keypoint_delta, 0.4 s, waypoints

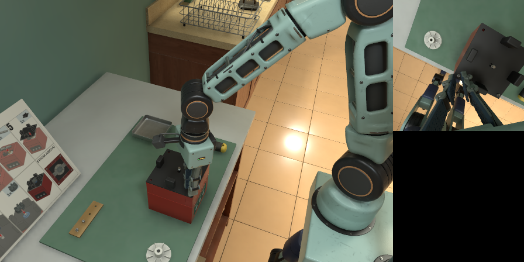R 18 680 541, 0 100 0, -37 0 93, 16. Base. Camera 855, 3 67 74, 100 -5 0

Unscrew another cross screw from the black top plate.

R500513500499500500499500500
